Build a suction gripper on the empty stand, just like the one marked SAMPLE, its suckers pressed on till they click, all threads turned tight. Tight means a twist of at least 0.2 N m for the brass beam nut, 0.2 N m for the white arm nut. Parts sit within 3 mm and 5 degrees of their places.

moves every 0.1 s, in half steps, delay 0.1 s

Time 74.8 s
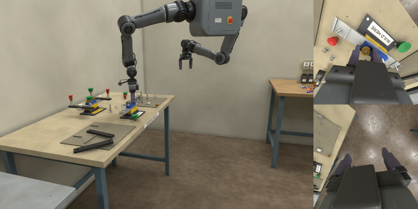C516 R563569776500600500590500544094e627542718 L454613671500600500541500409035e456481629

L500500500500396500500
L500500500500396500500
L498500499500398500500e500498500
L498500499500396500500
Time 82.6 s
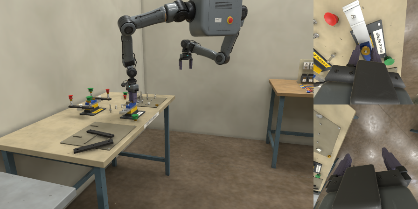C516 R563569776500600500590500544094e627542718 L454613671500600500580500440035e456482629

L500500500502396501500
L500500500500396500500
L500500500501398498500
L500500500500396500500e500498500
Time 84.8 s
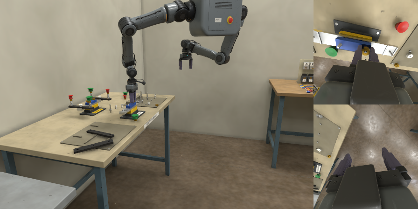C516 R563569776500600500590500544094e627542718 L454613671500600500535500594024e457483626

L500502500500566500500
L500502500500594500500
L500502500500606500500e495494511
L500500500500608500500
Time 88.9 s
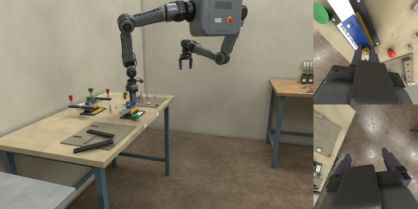C516 R563569776500600500590500544094e627542718 L454613671500600500449500586025e454478634

hold
hold
hold
hold
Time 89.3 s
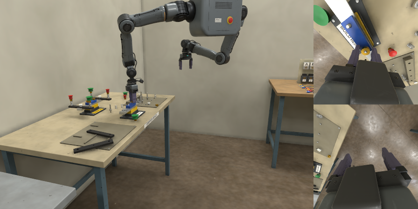C516 R563569776500600500590500544094e627542718 L454613671500600500449500586037e454478634

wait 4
L500496500500500500507
L504482505500498500500
L511466509500492500500
L523462523500480500500
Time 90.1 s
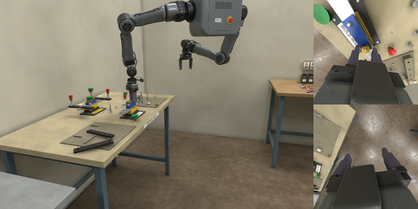C516 R563569776500600500590500544094e627542718 L456608672500600500445500584044e454476631

L537470534500468500500
L543480543500462500500
L543488543500462500500e496504528
L544500542500462500500e495508540
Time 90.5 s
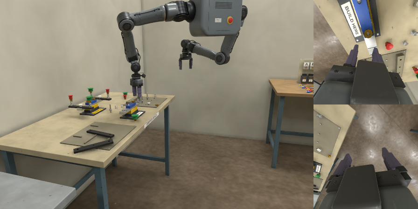C516 R563569776500600500590500544094e627542718 L464604680500600501427500568044e453476634

L544512542500462500500e498520547
L544524542500462500500
L544530542500462500500
L543532541500462500500
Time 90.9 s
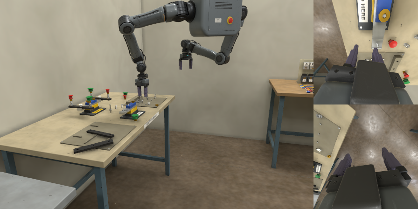C516 R563569776500600500590500544094e627542718 L474609689500600500410500544044e454482645

L543532543500462500500
L543532541500462500500
L544532542500462500500
L543532541500462500500
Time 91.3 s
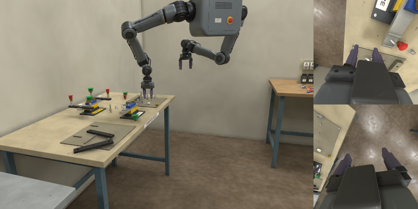C516 R563569776500600500590500544094e627542718 L483616698500600500401500516044e457490656

L543532541500462500500
L543530541500464500500
L539530538500466500500
L534526532500470500500
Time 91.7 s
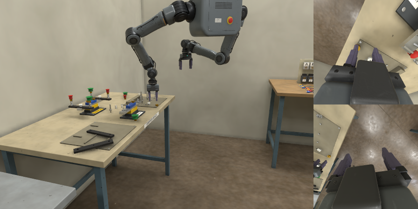C516 R563569776500600500590500544094e627542718 L493623707500600500401500488044e462499665

L527520525500476500500
L519514518500484500500
L513508513502490501500
L506504506502494501500
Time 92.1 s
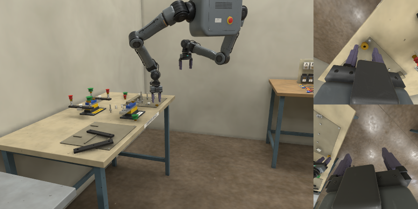C516 R563569776500600500590500544094e627542718 L498626712500600500403500474044e466503669

L500502500500498500500
hold
hold
hold
hold
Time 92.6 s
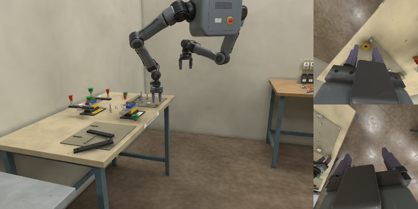C516 R563569776500600500590500544094e627542718 L498627712500600500404500474044e466504669

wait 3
L500500500500494500500
L500502500500486500500
L501504498500476500500
L501506498500468500500
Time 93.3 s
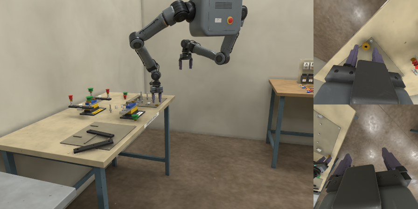C516 R563569776500600500590500544094e627542718 L498627712500600500407500464044e466504668

L499506497500466500500
L499506497501466498500
L501510498500472500500
L501516498500480500500
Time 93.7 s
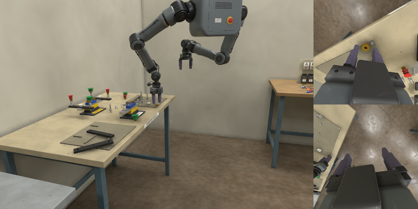C516 R563569776500600500590500544094e627542718 L497629711500600500419500442044e467507666

L502520501
L498522499
L500514500
hold
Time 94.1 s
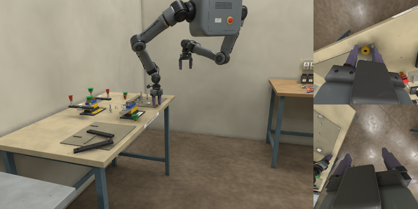C516 R563569776500600500590500544094e627542718 L498633711500600500421500439044e469509667

L500500500
L500500500500500500468
hold
hold
hold
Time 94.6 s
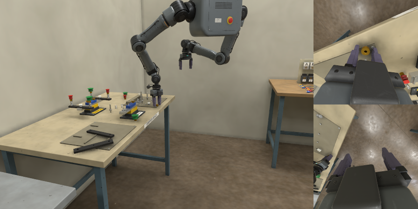C516 R563569776500600500590500544094e627542718 L498633711500600500421500439025e469509667

hold
hold
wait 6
L496484502500496500500e493488503
L492470504500488500500
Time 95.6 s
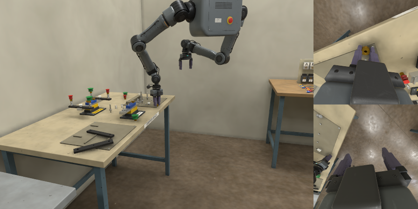C516 R563569776500600500590500544094e627542718 L498632711500600500422500438024e468508667

L482466509500478500500
L475468512500470500500
L471468514500466500500
L470468516500464500500
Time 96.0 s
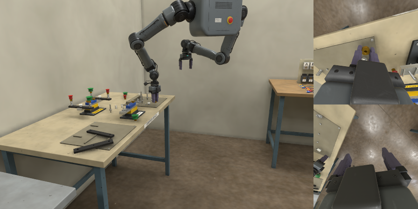C516 R563569776500600500590500544094e627542718 L493624714500600500436500423024e465504664

L470470516500464500500
L471470514500464500500
L471470514498464499500
L471470514498464499500
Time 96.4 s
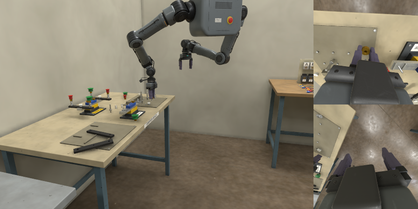C516 R563569776500600500590500544094e627542718 L486617717500600500460500408024e463502663

L470470516500466500500
L471468514500466500500
L471468514500464500500
L470470516500464500500
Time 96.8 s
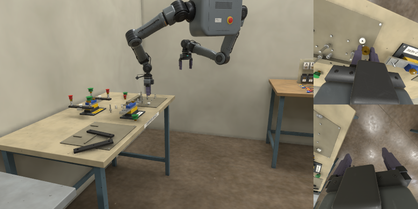C516 R563569776500600500590500544094e627542718 L480610720500600500486500401024e462499661

L470470516500464500500
L471470514500466500500
L472472513500466500500
L474472514500468500500
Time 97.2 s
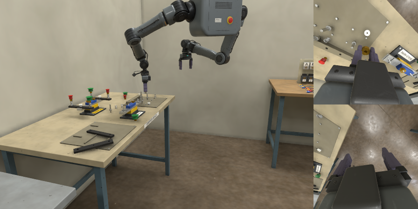C516 R563569776500600500590500544094e627542718 L473604724500600501513500401024e461497661

L478476512499474502500
L482482509500480500500
L488488507500484500500
L492490504500490500500
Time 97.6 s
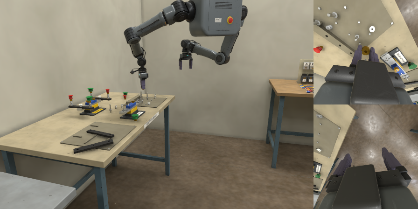C516 R563569776500600500590500544094e627542718 L469600726500600500530500405024e460496661

L498496503500496500500
hold
L500500500
hold
B500500501
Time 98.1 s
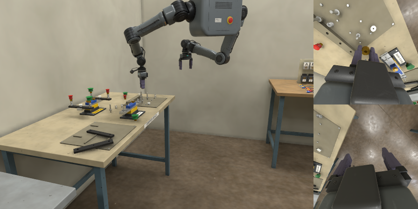C516 R563569776500600500590500544094e627542718 L469599726500600500532500405024e460496662

B498503509
B495508524
B491513540
B488516553
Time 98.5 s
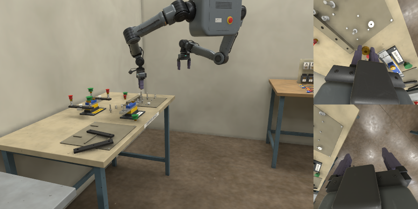C516 R554569771500600500587500550094e622542717 L463599715500600500538500408024e459496649

B486519562
B485521567
B484521567
B486519561
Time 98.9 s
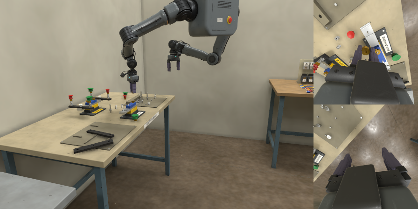C516 R529569750500600500575500566094e606542711 L451599677500600500556500417024e460496612

B488515552
B491511538
B495507522
hold
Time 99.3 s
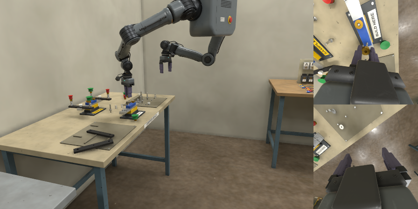C516 R517570735500600500566500575094e598542706 L448599653500600500565500424024e464496590

hold
hold
hold
hold
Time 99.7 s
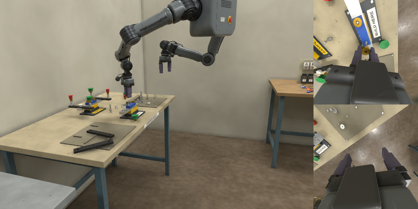C516 R517569735500600500566500575094e598542706 L448599654500600500565500424024e464496590

hold
hold
L499516497
L498530496
L499530497
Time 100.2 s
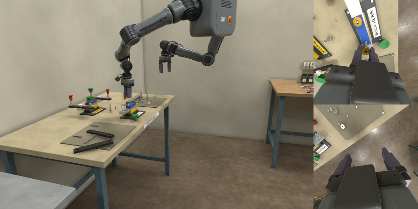C516 R516569735500600500566500575094e598542706 L448602653500600500565500424024e465497591

L498522499
L500512500
hold
hold
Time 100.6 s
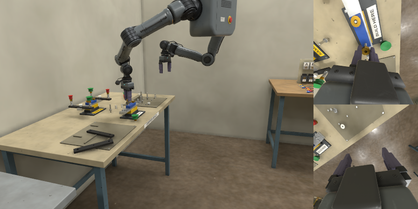C516 R516569735500600500566500575094e598542706 L448606653500600500565500424024e465499592

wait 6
L500502500
L500506500
L502510501498500499500
L502512501
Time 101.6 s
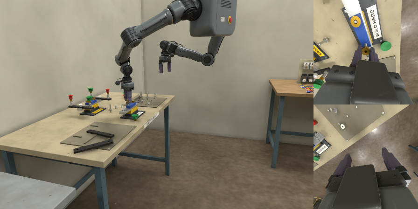C516 R516569735500600500566500575094e598542706 L448606653500600500565500424024e466499593

L499512502
L498510499
L500510500
L500510500
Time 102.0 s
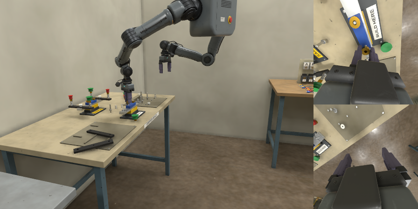C516 R516569735500600500566500575094e598542706 L448609653500600499565499424024e466500594

L500510500
L500512500
L500512500
L500508500
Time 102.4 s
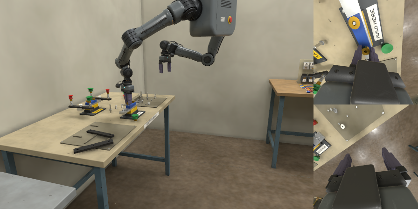C516 R516569735500600500566500575094e598542706 L448612653500600500565499424025e467502595

L500504500
hold
hold
L500502500500514500500
L500504500500536500500
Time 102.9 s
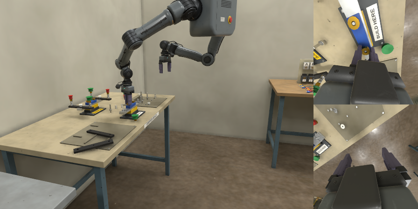C516 R516569735500600500566500575094e598542706 L448612653500600499564499423024e466502595

L500504500500566500500
L500504500501594498500
L500504500501606498500
L500504500500608500500
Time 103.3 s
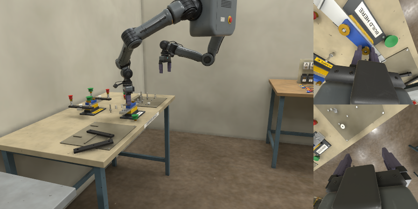C516 R516569735500600500566500575094e598542706 L448612653501600500514500401024e465499596

L500504500502608501500e487480516
L500502500502610501500
L500502500502610501500
L501502503500608500500
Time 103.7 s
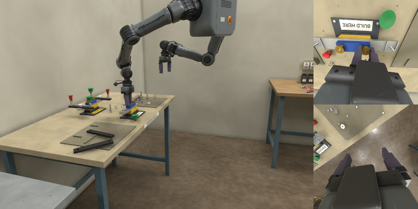C516 R516569735500600500566500575094e598542706 L448612653500600500437500422024e462494599

L501502503500608500500
L501502503500608500500
L502502501500608500500
L502502501503608499500
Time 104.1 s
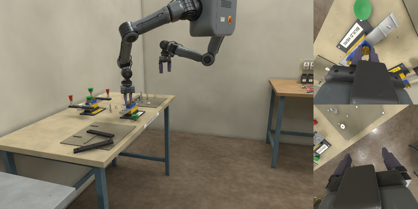C516 R516569735500600500566500575094e598542706 L448612653500600499400500494024e461490602

L501502503501608498500e492478523
L501502503500604500500
L502502501500580500500
L500502500500552500511
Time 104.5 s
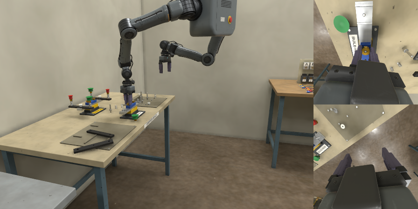C516 R516569735500600500566500575094e598542706 L448612653500600500425501566024e459486606

L500502500500526500500
hold
hold
hold
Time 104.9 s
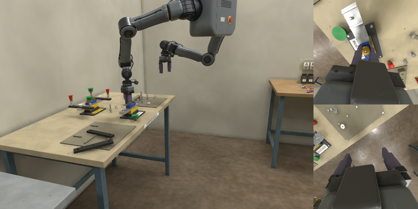C516 R516569735500600500566500575094e598542706 L448612653500600500437501578028e459485607

hold
L500500500500496500500
L500500500500484500500
L500500500500466500500
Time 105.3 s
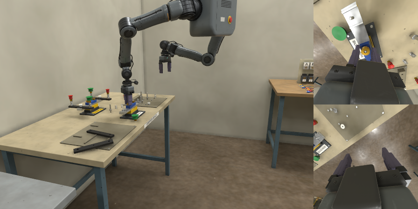C516 R516569735500600500566500575094e598542706 L448613653500600500435501576035e459486607

L500500500500436500500
L500500500500408500500
L500500500500396500500
L500500500500394500500
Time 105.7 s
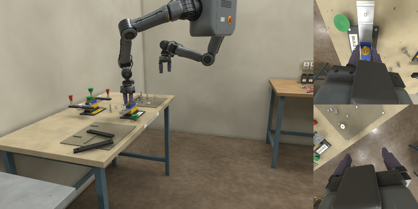C516 R516569735500600500566500575094e598542706 L448613653501600500405501531035e460489603

L500500500500394500500
L500500500499394502500e506512487
L500500500500394500500
L499500502500394500500
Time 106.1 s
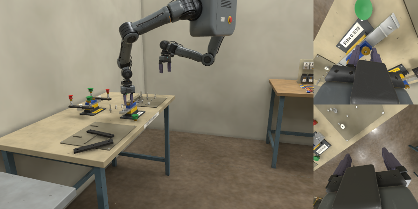C516 R516569735500600500566500575094e598542706 L448612653500600500412500453035e462493600

L499502497498394499500
L500500500500394500500
L500500500500394500500
L500500500500396500500
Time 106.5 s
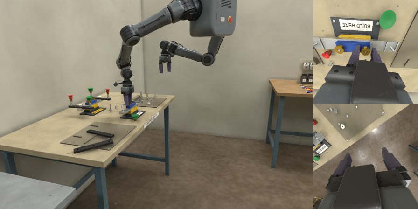C516 R516569735500600500566500575094e598542706 L448612653501600500474500403035e464498597

L500500500500396500500
L500500500497394501500
L500500500498394499500
L502500501500394500500e509514494
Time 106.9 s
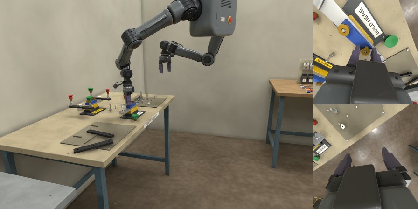C516 R516569735500600500566500575094e598542706 L448612653501600500552499414035e467502595

L500502500499394502500
L499500502500394500500
L500500500500396500500
L500500500500394500500
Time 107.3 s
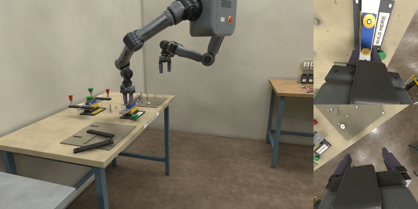C516 R516569735500600500566500575094e598542706 L448612653500600500598500478035e469506593

L502502501500394500500
L500502500500394500500
L501500498500394500500e509514497
L500500500500394500500
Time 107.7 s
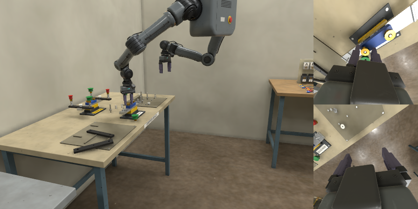C516 R516569735500600500566500575094e598542706 L448613653500600500583500556035e472510592

L499500502500396500500
L500500500498400499500
L500500500500422500500
L500500500500448500500
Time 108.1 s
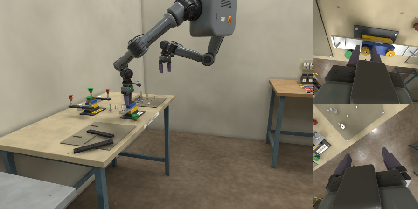C516 R516569735500600500566500575094e598542706 L448613653501600500522500598035e475514591

L501500498500474500500
hold
hold
hold
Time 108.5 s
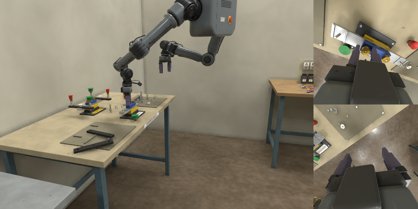C516 R516569735500600500566500575094e598542706 L448613653500600500505500600035e476514591

L499500502500500500475
L500500500
hold
hold
hold
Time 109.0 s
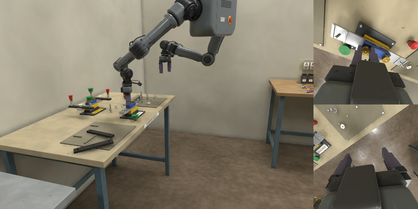C516 R516569735500600500566500575094e598542706 L448613653500600500504500600024e476514591

hold
L500500500500508500500
L500502500500524500500
L500502500500550500500
L500502500500580500500
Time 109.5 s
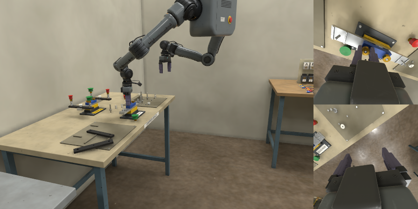C516 R516569735500600500566500575094e598542706 L448613653500600500518500598024e475513591

L500502500500600500500
L500502500500606500500e481476504
L500502500500606500500
L500502500500606500500
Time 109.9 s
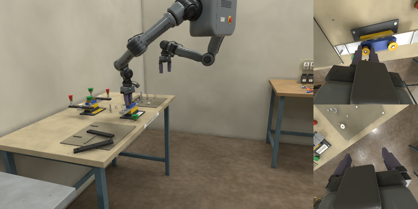C516 R516569735500600500566500575094e598542706 L448613653500600500580500560024e471509592

L499502502500604500500
L501502503501606498500
L501502503501606498500
L502500501500606500500
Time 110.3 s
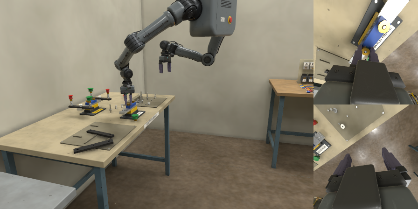C516 R516569735500600500566500575094e598542706 L448613653500600500599500484024e469505594

L502500501500606500500
L502500501501606498500e486476510
L502500501501606498500
L502500501500606500500
